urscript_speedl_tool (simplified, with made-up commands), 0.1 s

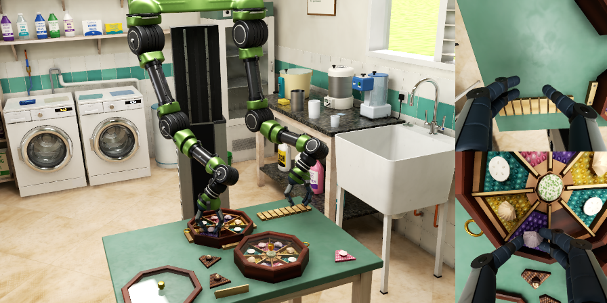R -103 872 1596, 0 100 0, 100 0 0, 22, tips 0 -19 145, 12 21 146, -12 18 146. L 257 823 1703, -1 100 0, -98 -1 -20, 36, tips 0 27 146, 12 -26 147, -12 -26 146. Base. Camera 1747, -1 33 94, 100 4 0

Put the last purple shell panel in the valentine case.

right: speedl(in_tool([0.006, 0.000, 0.029, 0.00, 0.00, 0.00]), a=5)
right: rq_move(241)
right: set_thumb([0.000, 0.000, 0.000])
right: set_index([0.000, 0.000, 0.000])
right: set_middle([0.000, 0.000, 0.000])
left: speedl(in_tool([0.000, 0.000, 0.000, 0.00, 0.00, 0.00]), a=5)
left: rq_move(183)
left: set_thumb([0.000, 0.000, 0.000])
left: set_index([0.000, 0.000, 0.000])
left: set_middle([0.000, 0.000, 0.000])
set_base([0.000, 0.000, 0.00])
